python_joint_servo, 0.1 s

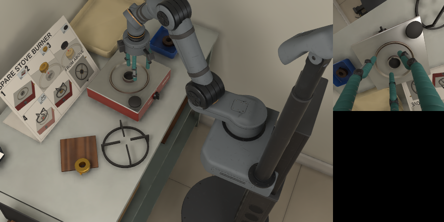R joints -2 24 29 110 -13 47 -50, 540 -126 141, 0 0 -100, -27 96 0, 76. Torso joints 799. Base. Camera 4 914 1608, 20 -52 -83, -91 -41 4
arm.servo_j([-0.035, 0.420, 0.510, 1.921, -0.222, 0.828, -0.867])
arm.gripper.move(0.076)
torso.move(0.799)
base.move(0.000, 0.000, 0.000)

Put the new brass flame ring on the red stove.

arm.servo_j([-0.138, 0.417, 0.486, 1.965, -0.216, 0.803, -0.693])
